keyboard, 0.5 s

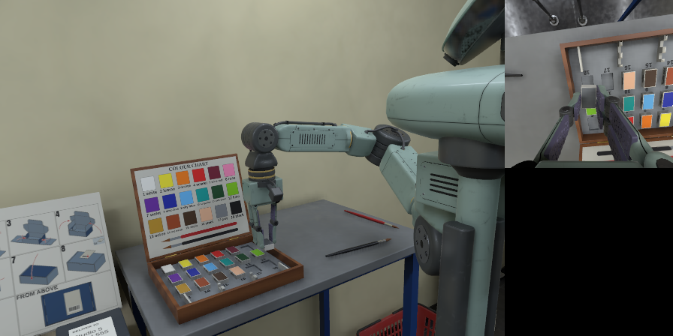R 13 340 806, 1 100 0, -92 1 -39, 24. Base. Camera 422, -1 20 98, 100 6 0

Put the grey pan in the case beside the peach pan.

> a28 f26 s23 q6 x10
